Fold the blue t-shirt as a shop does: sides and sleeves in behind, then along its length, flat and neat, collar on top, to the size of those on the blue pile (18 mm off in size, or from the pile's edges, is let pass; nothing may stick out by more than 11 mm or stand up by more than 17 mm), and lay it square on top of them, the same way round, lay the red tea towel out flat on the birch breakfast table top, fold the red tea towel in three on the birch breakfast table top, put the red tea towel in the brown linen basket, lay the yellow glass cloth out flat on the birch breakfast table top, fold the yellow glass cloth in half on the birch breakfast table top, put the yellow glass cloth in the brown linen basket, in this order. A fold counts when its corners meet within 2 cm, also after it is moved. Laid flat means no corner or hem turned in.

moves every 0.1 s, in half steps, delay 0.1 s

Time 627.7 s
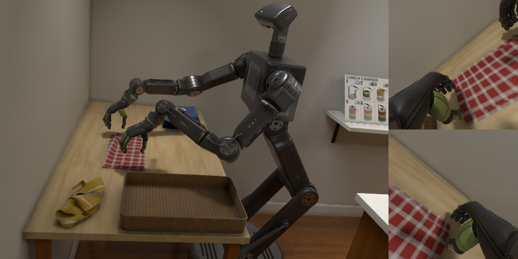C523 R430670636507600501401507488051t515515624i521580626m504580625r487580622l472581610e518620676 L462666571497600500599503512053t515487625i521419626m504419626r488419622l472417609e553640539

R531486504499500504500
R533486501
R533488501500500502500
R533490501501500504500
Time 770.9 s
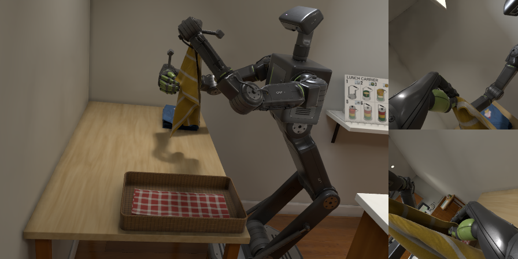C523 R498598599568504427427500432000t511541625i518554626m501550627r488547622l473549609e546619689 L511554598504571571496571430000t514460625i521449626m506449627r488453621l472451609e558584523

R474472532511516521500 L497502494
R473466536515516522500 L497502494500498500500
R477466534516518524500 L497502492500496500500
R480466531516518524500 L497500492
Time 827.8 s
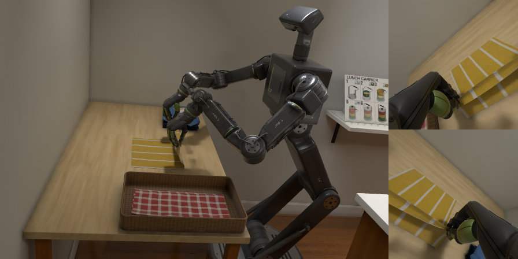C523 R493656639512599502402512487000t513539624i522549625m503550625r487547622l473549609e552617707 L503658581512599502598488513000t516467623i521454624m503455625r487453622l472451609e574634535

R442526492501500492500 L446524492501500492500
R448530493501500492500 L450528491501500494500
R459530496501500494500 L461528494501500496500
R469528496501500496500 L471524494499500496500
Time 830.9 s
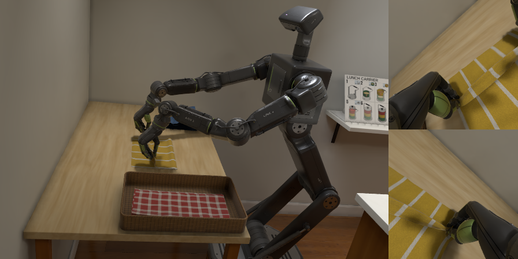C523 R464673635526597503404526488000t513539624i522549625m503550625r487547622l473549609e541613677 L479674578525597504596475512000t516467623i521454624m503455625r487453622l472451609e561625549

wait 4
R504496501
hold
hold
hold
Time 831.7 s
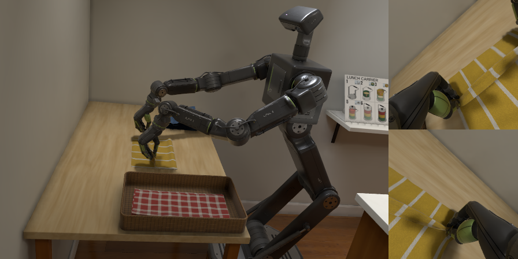C523 R464673635525597503404526488000t513539624i522549625m503550625r487547622l473549609e541613678 L479674578525597503596475512000t516467623i521454624m503455625r487453622l472451609e561625549

R502498500t505527488i497485493m501494497r500503500l499503501 L500498500t502475491i499512494m502504497r500498500l500498501
R500500500t503507496i499503499m500509500r499514502l497511502 L496500499t500492498i500495501m500490501r499490501l497488502
R498502498t501482501i500527503m500524502r497531501l498529502 L494502499t499515502i501472503m499469503r498473502l498470502
R496504501t501469501i499535501m501528501r499531500l500532500 L494504499t499526502i502466501m500465501r499464501l500468500
R498502500t501466501i499532499m501527499r501521499 L494504499t499528501i501469499m501472499r500473499
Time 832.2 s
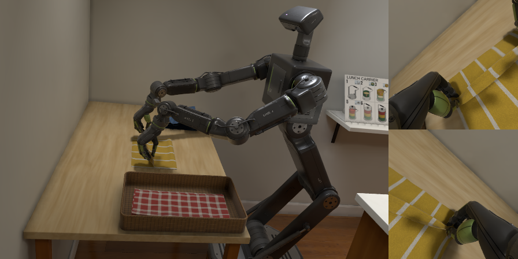C523 R464674635526597503404526488002t514540623i522555626m503559626r486560624l470560612e541613677 L478675578525597503596475512005t516465623i520447626m503444626r486443623l469439612e561624550

R500500500t500481499i498515497m501515498r503509499l502510498 L496502499t500515499i500483498r502487498l502491498
Rt500494499m500507499r502506499l501506498 Li500494499m501495499r502496498l502494498
R502496500500500502500i499500500l501504499 L500496500r501498499l501496499
R500494500 L498494500500500502500m500499500l501497499
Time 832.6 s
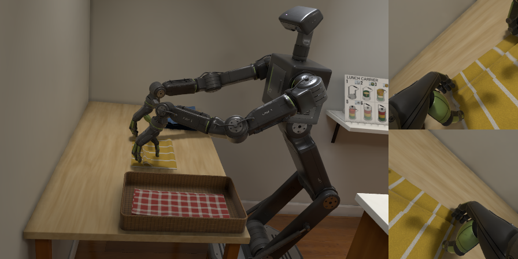C523 R463674635525597503404526488061t515508624i521585625m504584625r487581622l472583610e541613675 L476676578525597503596474512059t515491624i521416625m504417626r487417622l471417610e560624551

R500494500501500504500 L498492498499500504500
R498492498499500506500 L496492499499500506500
R498492500499500506500 L496492499499500506500
R498490500499500506500 L496492499499500506500
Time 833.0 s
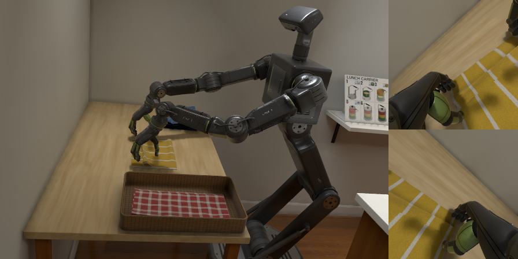C523 R462674635523597503403523487061t515509624i521584625m504585625r488585622l472587609e541613676 L475675578523597503597477512061t515491624i521416625m504416626r488415622l472413609e560623551

R498490500499500506500 L496490499499500506500
R498492498499500506500 L496490499499500506500
R498492500 L496492499
R500492500501500504500 L496494499501500504500
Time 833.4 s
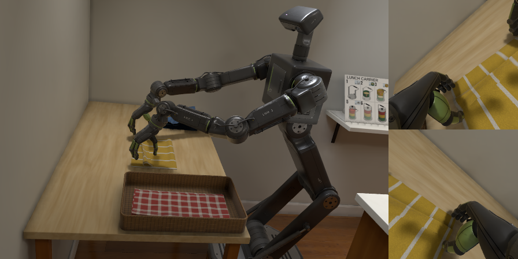C523 R461672635519598502403519487061t515509624i521584625m504585625r488585622l472587609e541614678 L474674578519598502597481512061t515491624i521416625m504415626r488415622l472413609e560624550

R500492500501500504500 L498494498501500504500
L500494498
R502496500498500502500 L500494500498500502500
hold
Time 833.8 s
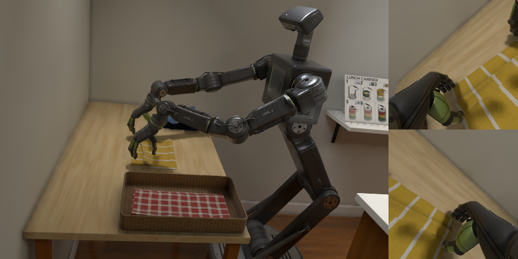C523 R460671635516599503402517487061t515509624i521584625m504585625r488585622l472587609e541614678 L472673578516599502598483512061t515491624i521416625m504415626r488415622l472413609e560624550

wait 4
L504498499
hold
hold
R502496500
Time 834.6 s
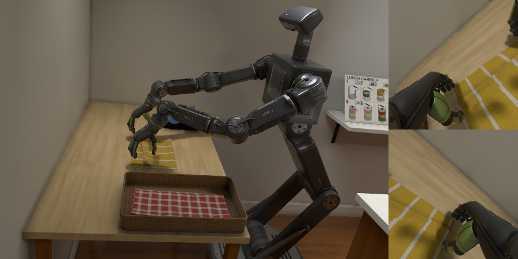C523 R460671635516599502402516487061t515509624i521584625m504585625r488585622l472587609e541614679 L472673578516599502598484513061t515491624i521416625m504415626r488415622l472413609e560624550

Re495490495
hold
hold
R506498501501498504500 L504496501501502504500
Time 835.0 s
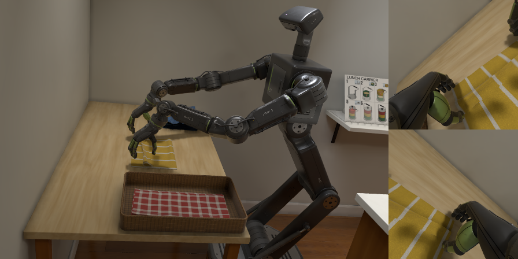C523 R460671634516599502402516487061t515509624i521584625m504585625r488585622l472587609e541613679 L472673578516599502598484513061t515491624i521416625m504415626r488415622l472413609e560624550

R508498499499496506500 L507496503501504508500
R508498499497496510500 L508498503502506512500
R508496499496494515500 L511498504500508514500
R512496498494490517500 L511496504501508518500e522520472
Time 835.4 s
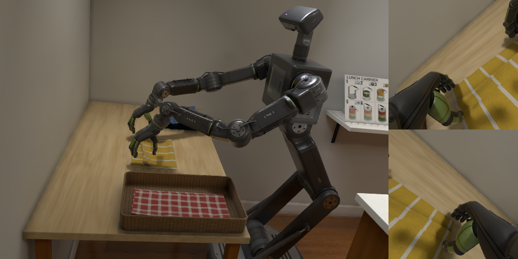C523 R460671634510600501402510485061t515509624i521584625m504585625r488585622l472587609e542614682 L473672578509600502599491509061t515491624i521416625m504415626r488415622l472413609e562626548

R512496498493490519500 L511496506501510522500
R512498498493490521500 L513498506501512522500
R512496496493488523500 L511498506501512522500
R512498496493488521500 L511498506499512522500
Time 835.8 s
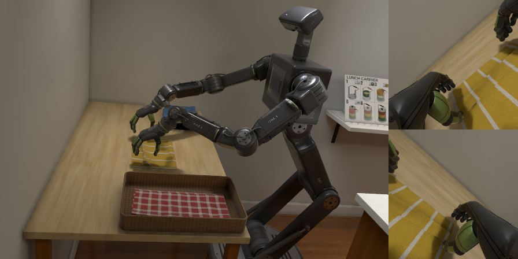C523 R462671634495600497403494477061t515509624i521584625m504585625r488585622l472587609e546619691 L474672580494600502600506501061t515491624i521416625m504415626r488415622l472413609e568631542

R512498496493488521500 L511498508499512522500
R510498497495488521500 L511500508501512522500
R511498494495490521500 L509500509501512522500
R511498494493490521500 L507498509501512522500
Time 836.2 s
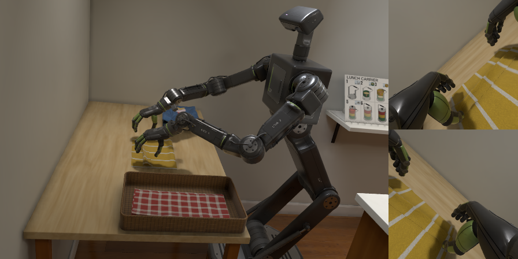C523 R463671633481598492407480470061t515509624i521584625m504585625r488585622l472587609e551623698 L476672581480598504598521494061t515491624i521416625m504415626r488415622l472413609e575636537

R509498495493488521500 L506498513501512522500
R507498495493488521500 L506500515501512522500
R507502493495490519500 L505502519501510520500
R503514495496494513500 L501512518500506514500
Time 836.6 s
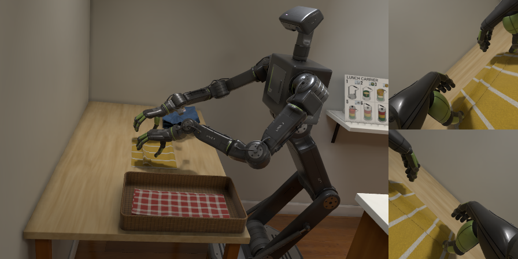C523 R464670631467593485414464464061t515509624i521584625m504585625r488585622l472587609e556627701 L476672584464593507592536485061t515491624i521416625m504415626r488415622l472413609e580640535

R499522494497498507500 L496522517501504506500
R497522496 L496522511
R499518496 L499518506
R502508500 L502510502
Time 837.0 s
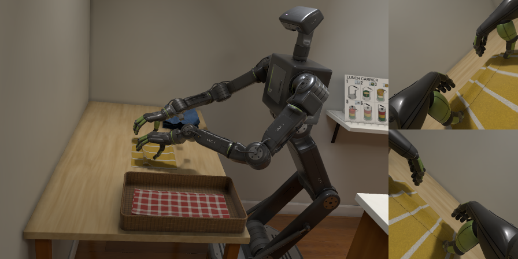C523 R464675630462591482418458462061t515509624i521584625m504585625r488585622l472587609e558631700 L475676588459591508589542482061t515491624i521416625m504415626r488415622l472413609e582642538

hold
hold
R502498500
R502500500
R500506500 L500504500
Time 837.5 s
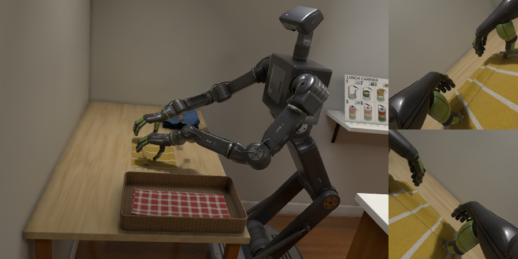C523 R464676630462591482418458462061t515509624i521584625m504585625r488585622l472587609e558632700 L475677588459591508589542482061t515491624i521416625m504415626r488415622l472413609e582643539

R500510500 L500510500
R502508500 L500508500
hold
Lt500500501
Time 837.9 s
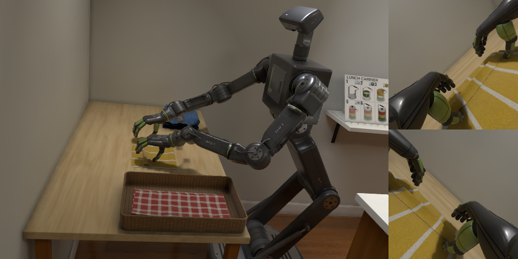C523 R463678630462591482417458462061t515509624i521584625m504585625r488585622l472587609e558632699 L475679588459591509589542482061t515491624i521416625m504415626r488415622l472413609e582643539

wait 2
L502500500
R500498498
R500496498t501500501 L500498500
R500494498 L498498500
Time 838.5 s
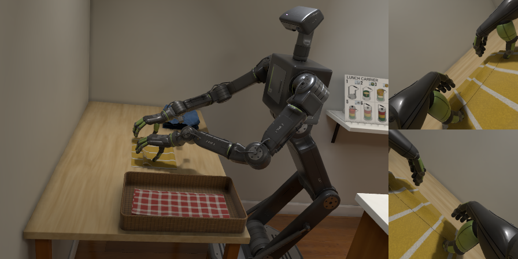C523 R463678630462591482417458462061t515509624i521584625m504585625r488585622l472587609e558632699 L475679588459591508589542482060t515491625i521416625m504415626r488415622l472413609e582643539

R497492496 L496496501
R493492497 L494494499500500502500
R490494497 L490496497t501500499
R488496498t500500499 L488496498
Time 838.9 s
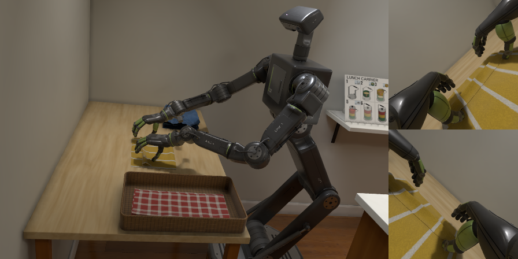C523 R463677630462591482417458462061t515509625i521584625m504585625r488585622l472587609e558632698 L474679588459591508589542482061t515491625i521416625m504415626r488415622l472413609e581642540

R488496498 L488496498
R488494500 L488494498
R490490499 L490492497t500500501
R490490497 L490490497
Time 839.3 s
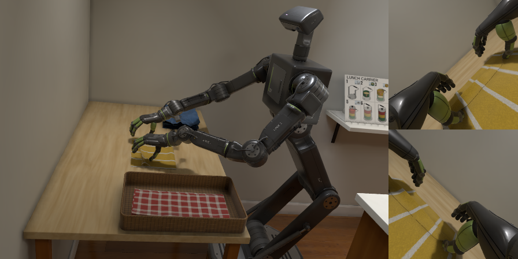C523 R459677629462591482417458462060t516509624i521584625m504585625r488585622l472587609e556630696 L471678588459591509589542482061t516491624i521416625m504415626r488415622l472413609e579641541

R492490497 L492488497
R493488497 L492488499
R494490499e487486496 L494490499
R496492501 L496492499
